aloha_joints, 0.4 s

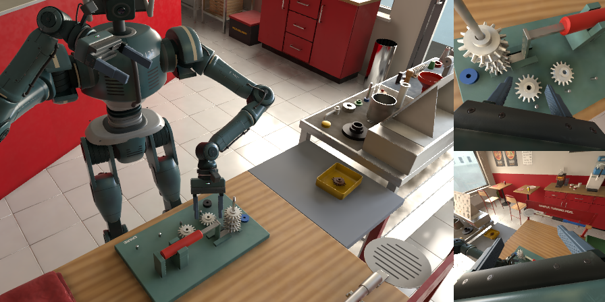R joints 90 40 -35 120 -103 82 26, 438 -87 587, 69 62 -37, 70 -70 14, 110. L joints 58 41 -92 110 -152 56 61, 470 99 49, 52 -23 -82, -40 -91 0, 67. Torso joints 451. Base. Camera 1228 -327 977, -67 43 -61, 50 86 5
[1.012, 0.722, -1.604, 1.918, -2.650, 0.986, 1.069, 0.61, 1.571, 0.698, -0.613, 2.092, -1.806, 1.439, 0.451, 1.00, 0.451, 0.000, 0.000, 0.000]

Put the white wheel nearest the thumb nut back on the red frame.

[1.006, 0.712, -1.627, 1.895, -2.676, 0.966, 1.096, 0.45, 1.573, 0.697, -0.613, 2.089, -1.805, 1.440, 0.451, 1.00, 0.451, 0.000, 0.000, 0.000]
